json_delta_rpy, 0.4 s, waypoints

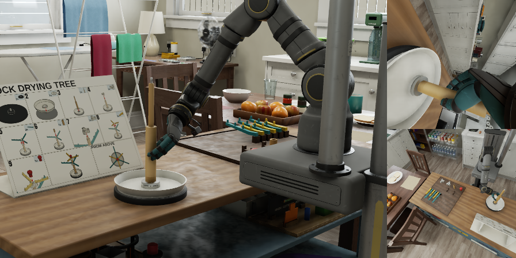R 393 271 106, 40 63 -67, -84 54 0, 21, tips 13 22 104, 18 55 106, 4 56 105. Base. Camera -724 1235 495, 69 -69 -21, -70 -71 2

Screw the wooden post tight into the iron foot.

{"arm": {"position": {"x": 0.4, "y": 0.8, "z": -0.2}, "rotation": {"roll": 0.0, "pitch": 0.0, "yaw": -1.5}, "grip": 0.08, "thumb": {"thumb_x": 2.9, "thumb_y": 28.0, "thumb_z": -11.7}, "index": {"index_x": -1.3, "index_y": -20.9, "index_z": -8.4}, "middle": {"middle_x": 0.3, "middle_y": -9.7, "middle_z": -3.5}}, "base": {"forward": 0.1, "left": 0.4, "turn_left": 0.0}}
